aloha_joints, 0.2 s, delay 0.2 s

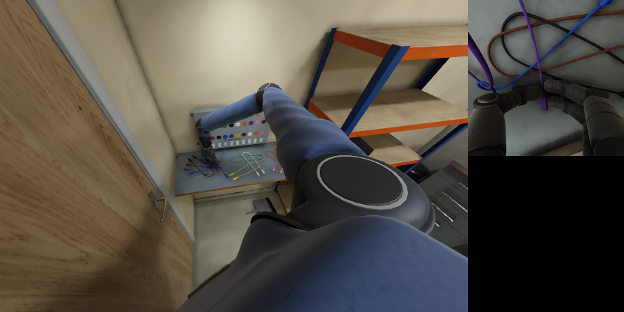R joints 77 47 -112 77 -58 -5 102, 794 -479 3, 2 -5 -100, 95 32 0, 5, tips 0 -18 159, 15 6 160, -15 14 160. Torso joints 917. Base. Head -44 46. Camera 115 -65 913, 49 -48 -73, -70 -72 0
[1.348, 0.818, -1.962, 1.339, -1.010, -0.085, 1.788, 0.03, 0.000, -0.018, 0.159, 0.015, 0.006, 0.160, -0.015, 0.014, 0.160, 0.917, 0.000, 0.000, 0.000, -0.772, 0.809]

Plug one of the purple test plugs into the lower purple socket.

[1.347, 0.818, -1.962, 1.339, -1.009, -0.086, 1.788, 0.00, 0.000, 0.003, 0.147, 0.015, -0.008, 0.151, -0.015, -0.001, 0.151, 0.917, 0.000, 0.000, 0.000, -0.772, 0.808]
